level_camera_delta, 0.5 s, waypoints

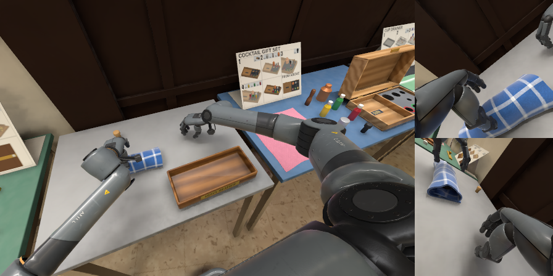R -82 607 579, -19 98 7, -92 -20 34, 31, tips 17 23 124, 26 70 124, 6 70 124, -15 70 121. L -319 560 417, -7 97 23, 33 24 -91, 73, tips 17 -2 124, 28 -92 125, 6 -92 125, -17 -92 121. Base. Camera 646, 0 74 67, 100 0 0

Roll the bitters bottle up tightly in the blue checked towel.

R500500501499501500501t500499500i500501500m500500500r500500500 L501543496502500502501t500500500i500500500m500500500r500500500 B500500500
